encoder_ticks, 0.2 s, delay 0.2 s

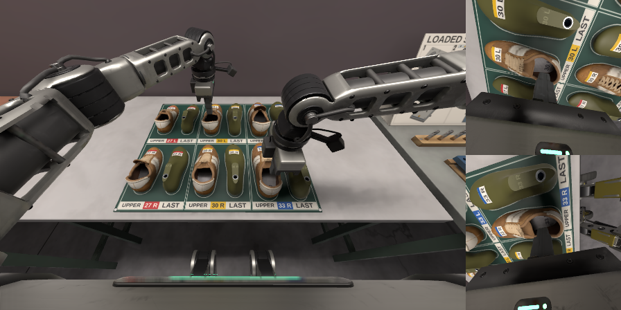R joints 98 38 -104 127 -93 79 -1, 331 -109 100, 4 0 -100, -100 0 -4, 0. L joints 83 8 -80 46 -102 91 -54, 590 87 94, 1 0 -100, -100 1 -1, 0. Torso joints 361. Base. Head 0 53. Camera 114 0 447, 61 0 -80, 0 -100 0
3163,2481,862,3494,991,2944,2032,0,2987,2137,1141,2566,886,3082,1435,0,361,0,0,2048,2049,2647

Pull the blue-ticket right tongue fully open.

3158,2476,852,3489,983,2935,2032,0,2980,2136,1138,2560,882,3072,1432,0,362,0,0,2048,2049,2647
